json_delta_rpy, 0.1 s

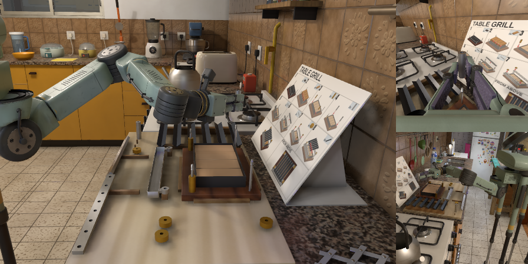R 811 -34 176, 84 53 -14, 54 -84 0, 14. Base. Camera 481 -860 401, 25 91 -34, 97 -26 1

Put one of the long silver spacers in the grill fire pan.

{"arm": {"position": {"x": -0.1, "y": 0.1, "z": -8.6}, "rotation": {"roll": -0.1, "pitch": 0.0, "yaw": -0.5}, "grip": 0.07}}
